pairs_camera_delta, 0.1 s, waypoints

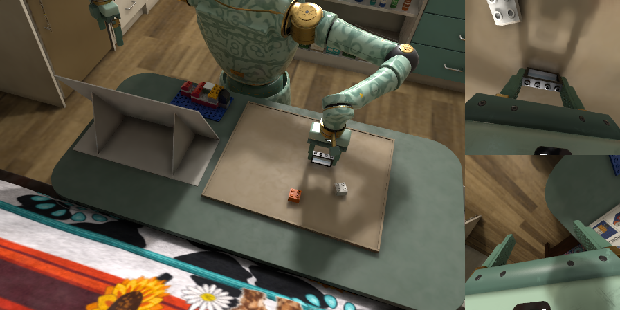R -408 -406 1336, -2 64 77, 64 60 -48, 110. L 272 9 1203, -2 63 77, -95 -24 18, 63. Base. Camera 957, 2 -64 -77

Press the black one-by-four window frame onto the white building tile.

R: position x=+1 y=+0 z=+0 rotation rx=-0.1 ry=-0.2 rz=-0.8 | L: position x=-13 y=-21 z=-9 rotation rx=+0.1 ry=-3.2 rz=-3.9 grip=-10 | base forward=+0 left=+0 turn_left=+0.0
